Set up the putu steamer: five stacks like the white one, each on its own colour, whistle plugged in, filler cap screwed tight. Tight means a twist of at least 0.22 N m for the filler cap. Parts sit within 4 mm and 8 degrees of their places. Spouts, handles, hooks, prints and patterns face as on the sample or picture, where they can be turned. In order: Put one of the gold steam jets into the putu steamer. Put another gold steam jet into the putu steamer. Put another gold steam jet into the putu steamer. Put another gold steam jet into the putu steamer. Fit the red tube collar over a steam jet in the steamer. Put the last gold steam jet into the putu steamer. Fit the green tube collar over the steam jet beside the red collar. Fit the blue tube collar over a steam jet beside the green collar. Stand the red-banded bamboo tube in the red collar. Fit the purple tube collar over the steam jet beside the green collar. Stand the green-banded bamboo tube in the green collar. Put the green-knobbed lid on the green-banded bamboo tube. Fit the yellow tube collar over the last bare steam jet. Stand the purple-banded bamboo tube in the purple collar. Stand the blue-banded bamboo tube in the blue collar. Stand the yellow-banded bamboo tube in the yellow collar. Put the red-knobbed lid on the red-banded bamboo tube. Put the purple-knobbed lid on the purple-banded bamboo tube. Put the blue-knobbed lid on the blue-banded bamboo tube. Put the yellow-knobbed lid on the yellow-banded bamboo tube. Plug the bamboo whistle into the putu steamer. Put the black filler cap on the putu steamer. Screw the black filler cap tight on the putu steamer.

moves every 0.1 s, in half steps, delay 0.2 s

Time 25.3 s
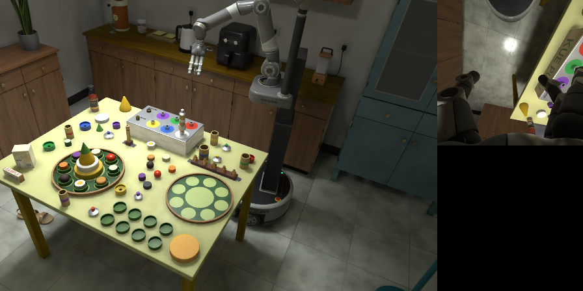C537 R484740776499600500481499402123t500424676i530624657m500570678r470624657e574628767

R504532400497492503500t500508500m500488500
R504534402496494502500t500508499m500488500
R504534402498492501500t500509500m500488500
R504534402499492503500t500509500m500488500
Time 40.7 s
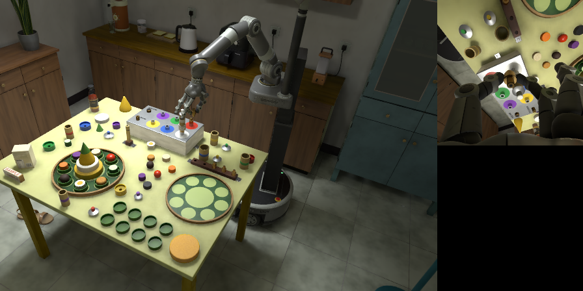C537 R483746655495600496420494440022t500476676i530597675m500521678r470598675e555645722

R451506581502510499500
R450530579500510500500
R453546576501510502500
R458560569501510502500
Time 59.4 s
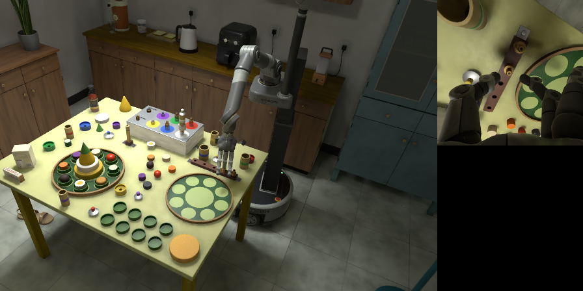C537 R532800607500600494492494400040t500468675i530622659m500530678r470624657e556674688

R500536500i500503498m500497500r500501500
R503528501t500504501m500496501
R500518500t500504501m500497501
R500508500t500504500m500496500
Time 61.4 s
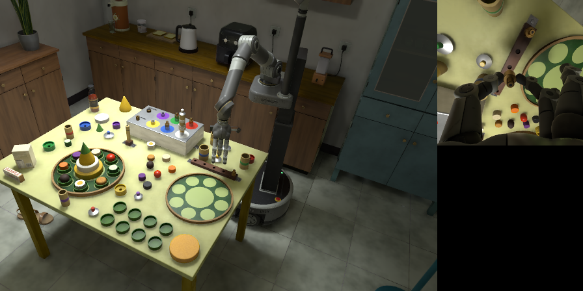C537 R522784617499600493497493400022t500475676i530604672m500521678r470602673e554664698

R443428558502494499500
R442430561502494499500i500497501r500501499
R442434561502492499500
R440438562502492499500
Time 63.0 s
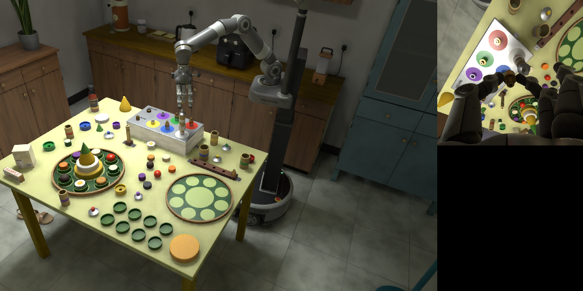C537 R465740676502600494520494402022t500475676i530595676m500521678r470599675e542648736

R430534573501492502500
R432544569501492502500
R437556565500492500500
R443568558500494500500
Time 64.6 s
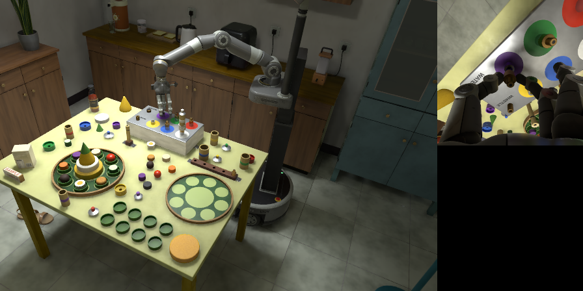C537 R431778711502600494533494406022t500475676i530595676m500521678r470599675e517677748

R502516499
R500512500
R500512500
R500512500
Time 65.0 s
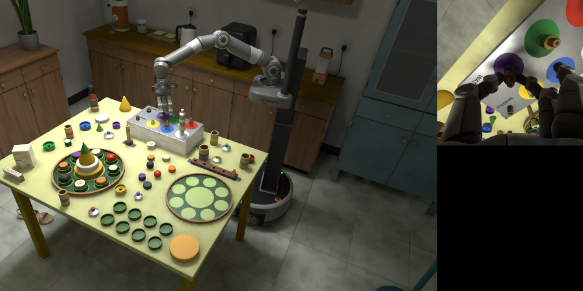C537 R432781711501600494533494406022t500475676i530595676m500521678r470599675e517677749

R500512500
R500512500
R500510500
R500510500
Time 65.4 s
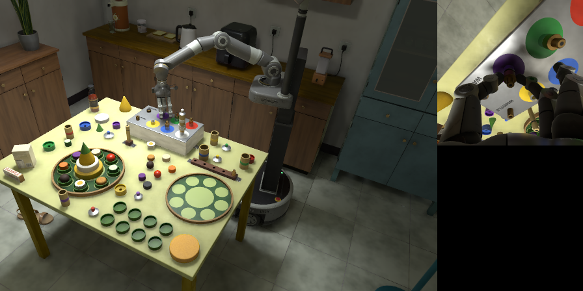C537 R432784710501600494533494406022t500475676i530595676m500521678r470599675e516678748

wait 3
Rt500504499m500493498
R500500500t500499500m500499500
Rt500498500m500501500
R500498500t500497500m500503500
R502486499t500497500m500504500
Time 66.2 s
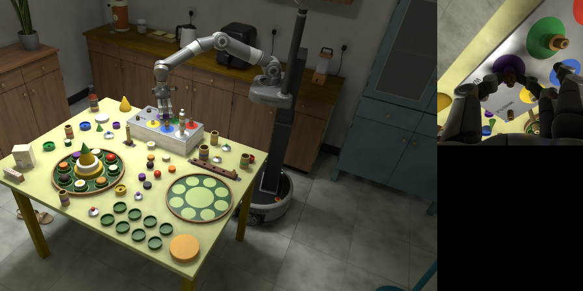C537 R432785710501600494533494406024t500474676i530595676m500522678r470599675e516679748

R504468498t500501500m500500499
R509446496t500492500i500511494m500508500r500509494
R518432492t500484500i500517491m500516500r500515491
R531420486499498498500t500482500i500517490m500519500r500516490
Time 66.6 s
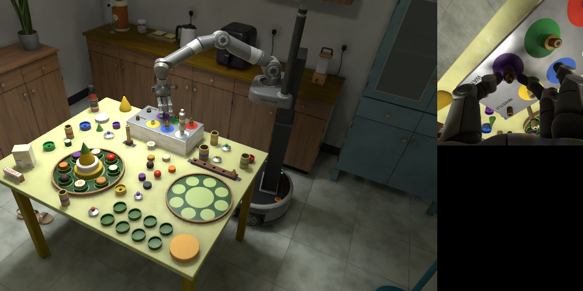C537 R432780710501600494533494406029t500472676i530595676m500524678r470600675e517677748

R545414478i500515490r500515489
R556420473502498499500t500493500i500513490m500507500
R567428468502498499500i500510492r500508493
R573440463499496498500i500506495
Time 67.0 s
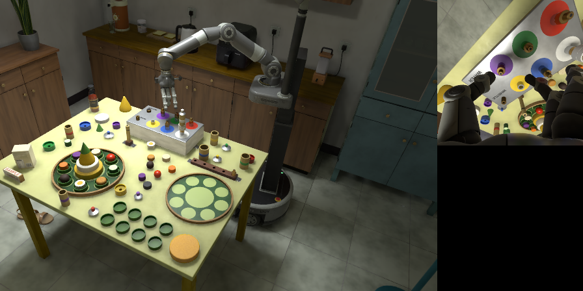C537 R440763706501600493534493406064t500456676i530616664m500543678r470618663e524665749

R579450461i500503497
R585464460501498497500
R590474456502496499500i500501499
R591484453
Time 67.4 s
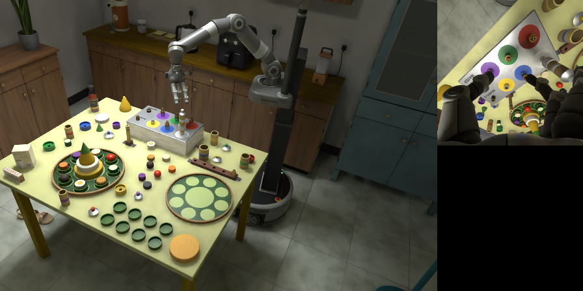C537 R457750698501600493536493407067t500454676i530623657m500544678r470624658e536651748

R590494456501496497500i500501500
R592504455
R591510453499496498500
R590516456
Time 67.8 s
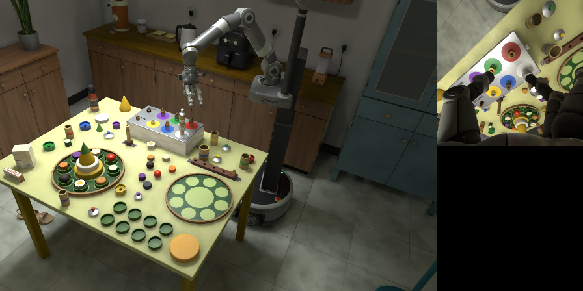C537 R477747688502600494539494408067t500454676i530626656m500544678r470624657e548641746

R590522456499496498500
R588528457500496500500
R585530456500496500500
R587534455499496498500
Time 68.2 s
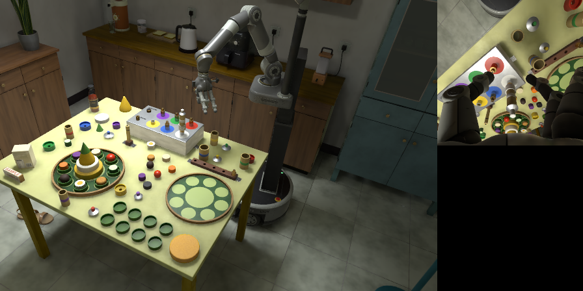C537 R497752678502600494541494409067t500454676i530625657m500544678r470624657e557636744

R584538458499496498500
R582540459
R584542458500496500500e514502468
R583546461
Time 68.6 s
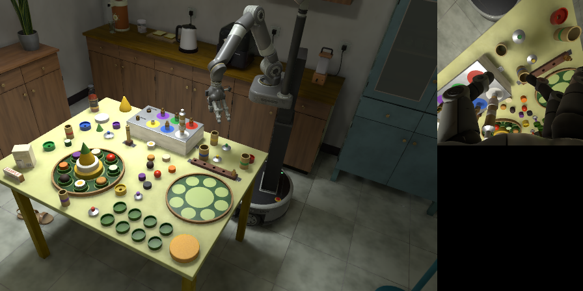C537 R516760668502600494544494410067t500454676i530625657m500544678r470624657e561635740

R582546459499496498500
R579548461
R579550461500496500500
R581552460
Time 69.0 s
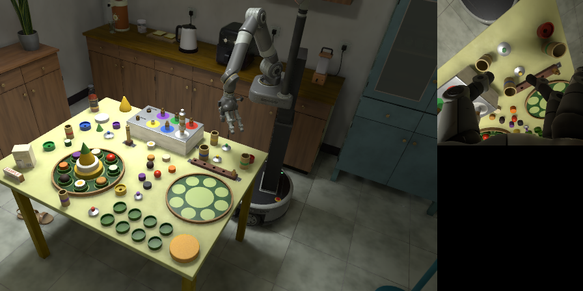C537 R535770659503600495546494411067t500454676i530625657m500544678r470624657e563636732

R579552461498496501500
R576554464
R576556464499498498500
R573560463499496498500
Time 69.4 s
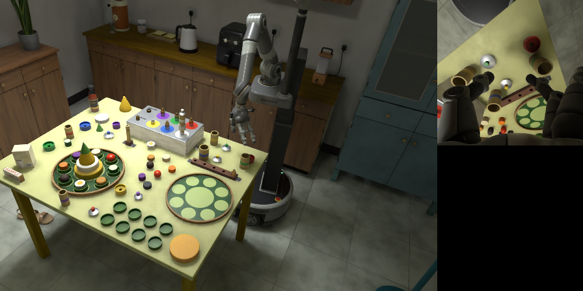C537 R552782650502600495548494413067t500454676i530625657m500544678r470624657e564640721

R570562465
R558562472498498501500
R541558479498498501500
R524546489
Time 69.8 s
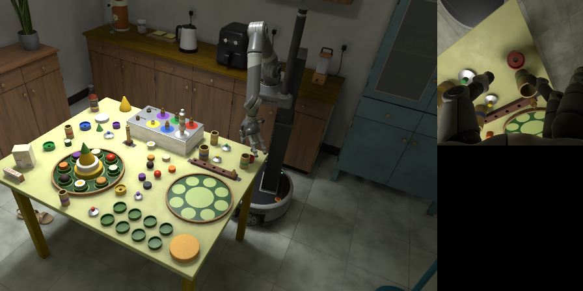C537 R568796642503600495550494413067t500454676i530625657m500544678r470624657e566647707

R509532496
R502514499
hold
hold
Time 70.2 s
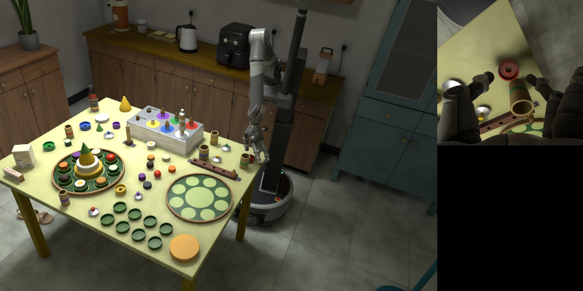C537 R573805640503600495550494414067t500454676i530625657m500544678r470624657e567654698

R500500500
R500502500
R501510502
R501520502t500501500m500499500
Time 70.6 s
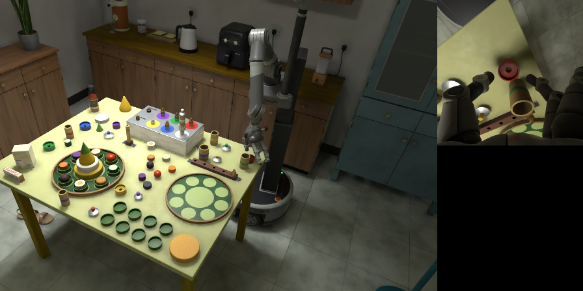C537 R573805639503600495550494414067t500454676i530625657m500544678r470624657e567654698

R501532502t500504499i500499501m500494499r500499501
R500538500t500503500i500499500m500497500r500501499
R500532500t500505500m500495500
R499522503t500505500i500501499m500496500r500501499
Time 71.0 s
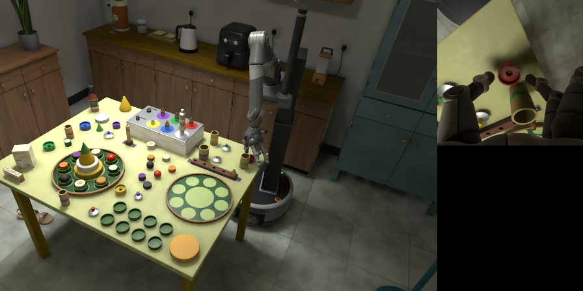C537 R573811640503600495550494414063t500456676i530624657m500541678r470624658e567657696

R501510502t500505500m500495500
Rt500505500m500495500
R500500500t500505500m500496500
Rt500501500m500498500
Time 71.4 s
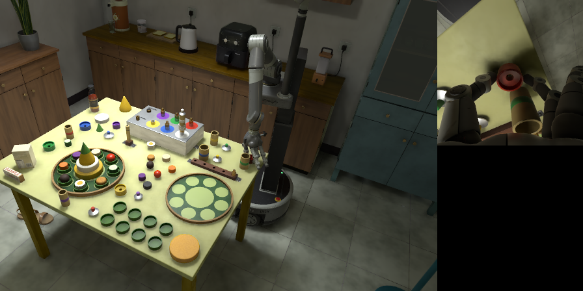C537 R573815640503600494550494414053t500460676i530622660m500537678r470625657e567660693

Rt500504499i500500499m500493499r500496503
Rt500507498i500496503m500487497r500493506
R501498502t500508498i500492506m500486497r500493506
R501486502t500509498i500493505m500486497r500492506
R498468501i500496503r500492506
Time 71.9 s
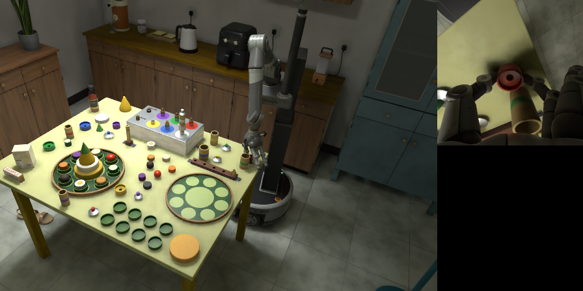C537 R573815640503600494550494414050t500462676i530617664m500535678r470620661e567660693

R493448503i500499501r500492506
R485430506r500492505
R470418516i500501499r500492505
R454416525r500492505
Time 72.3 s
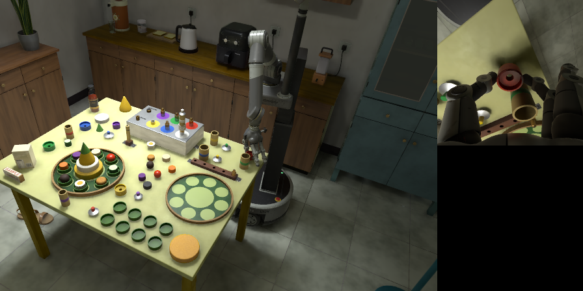C537 R572806640503600494551494414050t500462676i530608670m500535678r470611668e567656697

R439424531502502499500r500492505e491458568
R429436536i500497502r500493504e491464563
R419446540500502500500i500495503
R415454544500504500500
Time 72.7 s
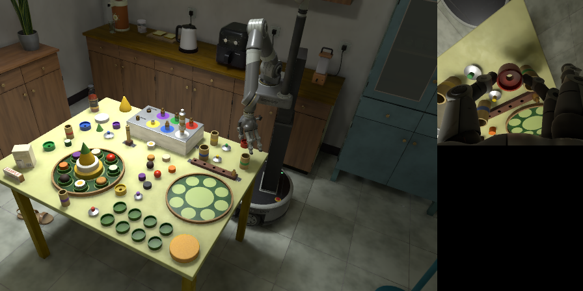C537 R561789646503600494550494414050t500462676i530608670m500535678r470601674e565645711

R413460545
R412466543502502499500
R410470544502502499500i500498501r500498500
R409472547
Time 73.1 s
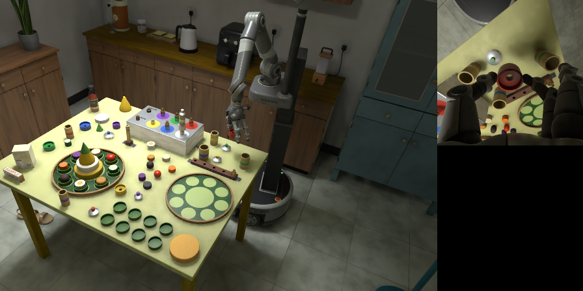C537 R542779656503600494548493413050t500462676i530603673m500535678r470598675e562640725

R407474548500504500500r500498501
R409476547
R409478547501502502500i500498501r500498501
R407480548501502502500
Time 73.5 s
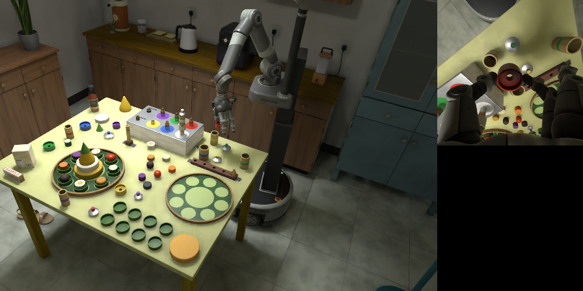C537 R521773666503600494547493412050t500462676i530602674m500535678r470596676e557639734

R407480548500504500500
R407482548
R409486547501502502500
R412492543501502502500
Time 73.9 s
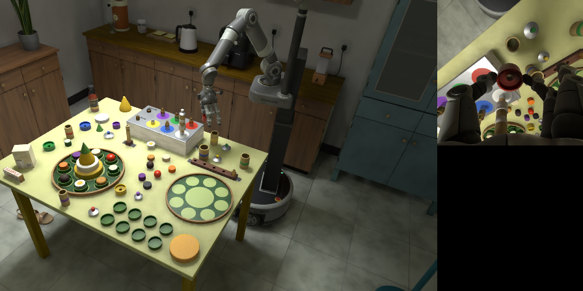C537 R501768676503600494545493411050t500462676i530600674m500535678r470594677e552640740

R427500537
R443510530500502500500
R464518518
R482520508501502502500
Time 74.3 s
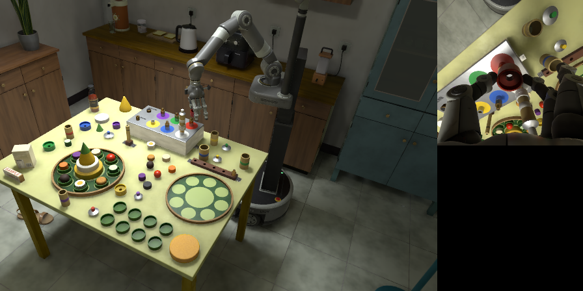C537 R483767686503600494544493410049t500462676i530600674m500535678r470594677e544644745

R495514502
hold
hold
hold
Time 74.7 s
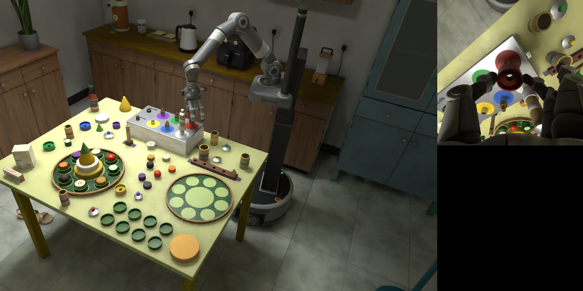C537 R479771687503600494543493410049t500462676i530600674m500535678r470594677e540648745

R500508500
R500516500498500501500
R500518500
R501514502
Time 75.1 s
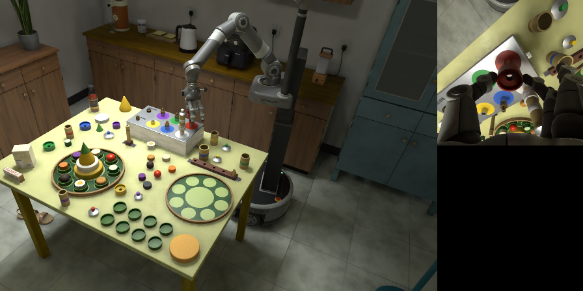C537 R479772687502600494543494410049t500462676i530600674m500535678r470594677e540648745

R501512502
R500512500
R500512500
R500512500
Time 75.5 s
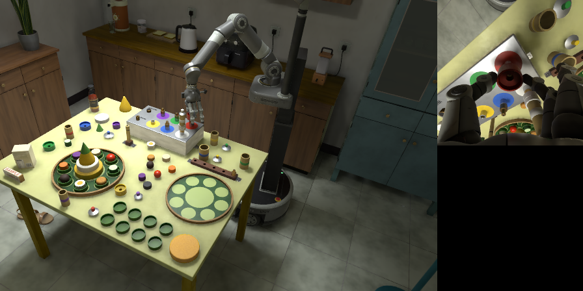C537 R479775687502600493543493410049t500462676i530600674m500535678r470594677e539649745

R503512501
R503510501
R500506500
hold
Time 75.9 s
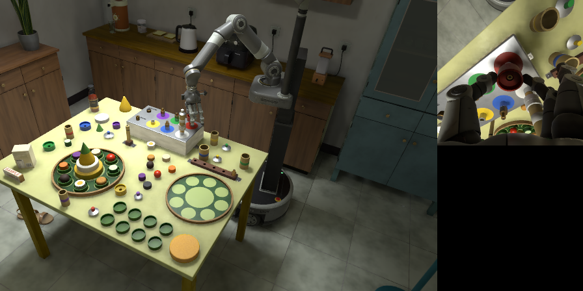C537 R479778687502600493543493410049t500462676i530600674m500535678r470594677e538650744

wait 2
Rt500504500m500493499
R503500501t500499500m500499500
Rt500498500m500501500
R500498500t500497500m500503500
R501486497t500497500m500504500
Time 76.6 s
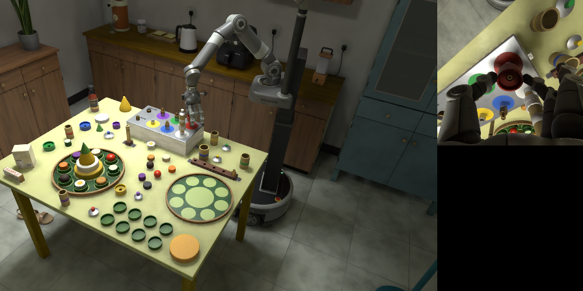C537 R479778687502600493543493410052t500461676i530600674m500536678r470594677e538650744

R505470496t500493500i500507496m500507500r500509496
R511456486500502500500i500514491r500519490
R521450473500506500500t500505500i500523483m500495500r500529481
R533458457500510500500t500508500
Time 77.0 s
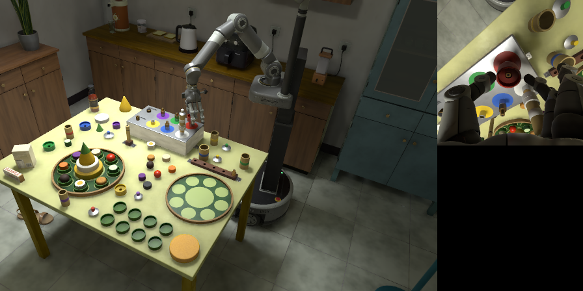C537 R480774686502600493543493410061t500457676i530604673m500541678r470599675e539649744

R544468441500512500500t500504500i500510492m500495500r500511491
R553482428502514499500t500502500i500505496m500497500r500504496
R561496420502516499500t500505500m500495500
R563508420500516500500
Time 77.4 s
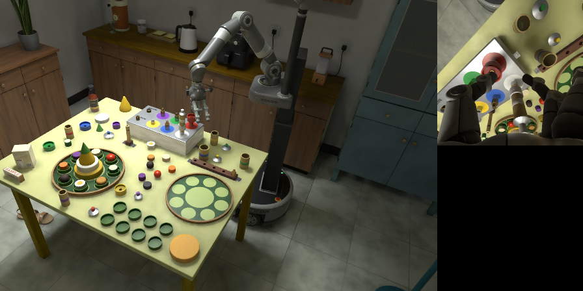C537 R488765676501600493535493407052t500461676i530623658m500536678r470623658e545644741

R563516420500516500500t500505500m500496500
R561524420500516500500t500502499i500499501m500497499
R561528420500514500500t500505499i500497503m500492498r500496504
R560530423498514501500t500501500i500499500m500498500r500500501e514516443
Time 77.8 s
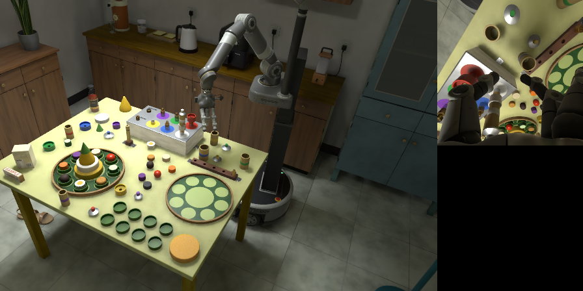C537 R502768658501600494523494403043t500465676i530625656m500532678r470625657e549645731

R560534423497516499500t500504499i500498502m500494499r500497503e516520443
R560534423497516499500t500500501i500502498m500503501r500501499
R558536424500514500500
R560536423500514500500
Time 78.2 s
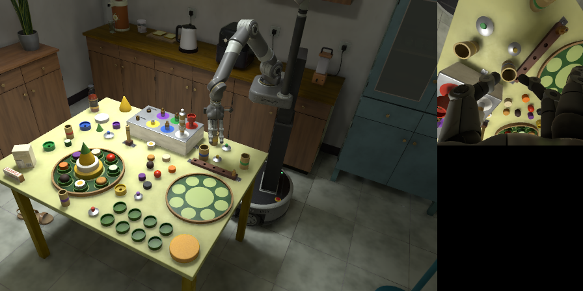C537 R515775640501600494511494401035t500468675i530621660m500526677r470623659e552649718

R560538423498514501500r500503498
R558538424498514501500
R559536426500516500500
R559536426500516500500r500501499
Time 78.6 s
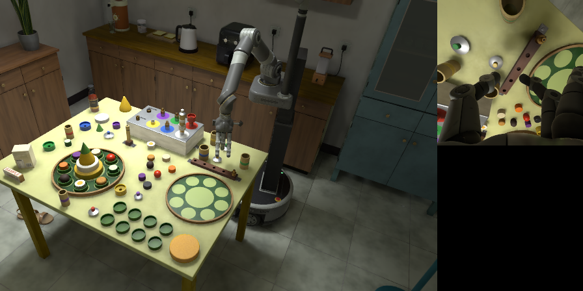C537 R528783623500600494500494400039t500467676i530622659m500530678r470623658e556656704

R557536426498514501500
R550536436498512501500
R539536450498510501500
R524532470m500501500
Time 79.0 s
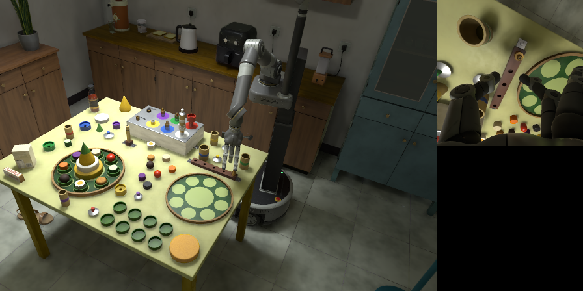C537 R541792606499600495488495401039t500467676i530623659m500530678r470625657e561666691

R511526486498502501500
R504514494
hold
hold
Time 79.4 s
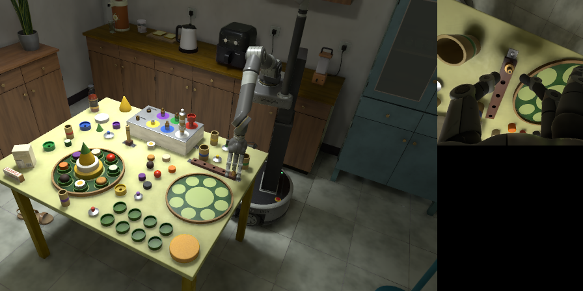C537 R546798600499600495483495402040t500468676i530623659m500530678r470625657e565673684

R499498503
R499500503
R500508500
R500518500
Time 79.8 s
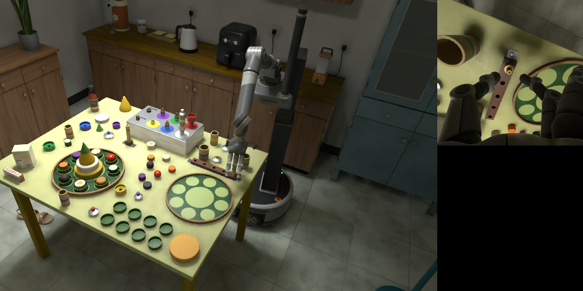C537 R546799600499600494484494402040t500467676i530623659m500531678r470625657e565673684

R500528500
R501536502t500501500i500502498
R501540502t500504499i500501499m500495499r500498502
R500536500t500504500i500502498m500497500r500500501
